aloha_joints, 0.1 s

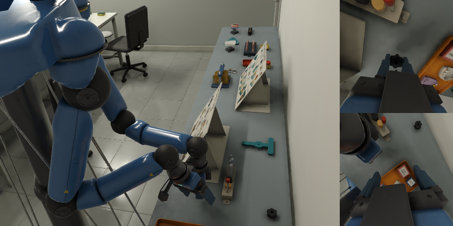R joints 2 -29 136 0 -82 -36, 344 -224 1018, 42 -1 -91, 51 -83 24, 94. L joints -47 15 77 0 -93 24, 387 -114 909, 0 0 -100, -39 -92 0, 35. Torso joints 832. Base. Camera 100 -905 1823, 21 81 -54, 95 -30 -9
[-0.822, 0.270, 1.341, -0.002, -1.615, 0.422, 0.37, 0.037, -0.508, 2.382, 0.008, -1.439, -0.631, 1.00, 0.832, 0.000, 0.000, 0.000]

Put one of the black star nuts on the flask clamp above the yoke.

[-0.821, 0.270, 1.405, -0.002, -1.683, 0.422, 0.26, 0.037, -0.508, 2.382, 0.008, -1.439, -0.632, 1.00, 0.832, 0.000, 0.000, 0.000]
